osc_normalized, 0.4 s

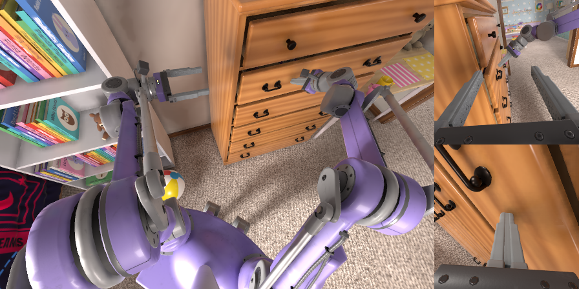R 689 -6 280, 53 54 -66, 80 -7 59, 0. L 348 258 451, 70 -71 -7, -72 -70 -4, 80. Camera 11 27 832, 39 20 -90, 47 -89 0

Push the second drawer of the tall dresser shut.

[-0.091, -0.068, -0.019, -0.020, -0.033, 0.031, 1.00, 0.000, 0.000, 0.000, 0.000, 0.000, 0.000, -1.00]
